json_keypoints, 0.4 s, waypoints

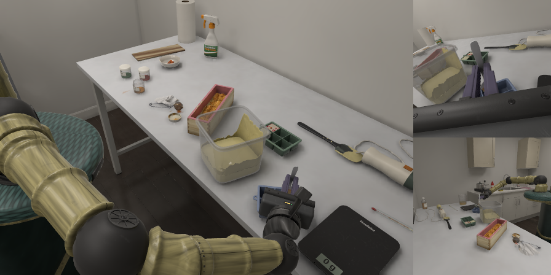R 673 85 158, 23 97 -11, 97 -24 -4, 8. Camera 521 -448 709, -9 77 -63, 99 11 0
{"arm": {"points": [645.3, -31.2, 170.8, 659.5, 88.1, 158.3, 686.7, 81.5, 157.1]}}

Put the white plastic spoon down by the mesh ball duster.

{"arm": {"points": [647.2, 23.5, 254.5, 662.0, 124.2, 189.6, 686.4, 118.2, 190.9]}}
